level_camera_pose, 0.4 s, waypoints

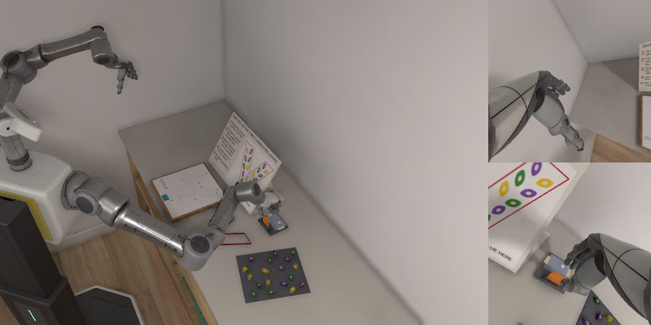R 118 1443 1242, 0 100 0, 86 0 51, 31, tips 15 27 134, 25 74 135, 7 75 136, -11 44 71. L -490 1054 1630, 0 100 0, -29 0 -96, 104, tips 9 10 133, 25 -112 135, 6 -113 135, -11 -113 131. Base. Camera 1547, 1 68 73, 100 -1 0
R530861561500600500586500551031t500500500i500500500m500500500r500500500 L378764658500600500471500404104t500500500i500500500m500500500r500500500 B500500500

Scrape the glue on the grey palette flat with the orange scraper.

R529874561500600500586500551031i500499500m500500499r501499500
